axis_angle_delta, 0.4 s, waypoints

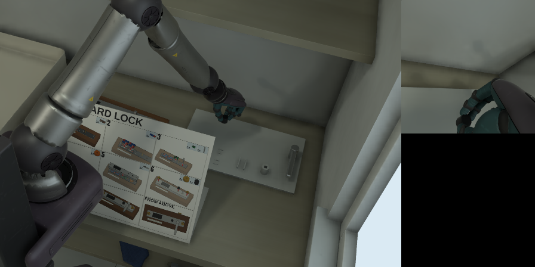R 591 -209 905, 0 0 -100, 90 -43 0, 11, tips 16 33 124, 22 59 126, 5 59 125, -10 42 56, -22 42 51. Base. Camera -408 -542 1938, 63 26 -73, 46 -88 9

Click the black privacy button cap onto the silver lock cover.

position: -5.3 11.0 2.0; rotation: 0.18 0.42 0.89 0.5; gripper: 0.0; thumb: 0.2 3.1 -1.4; index: -0.2 -1.9 -0.8; middle: 0.0 -1.5 -0.8; ring: 0.0 0.0 0.0; little: 0.0 0.0 0.0
base: 0.0 0.0 0.0
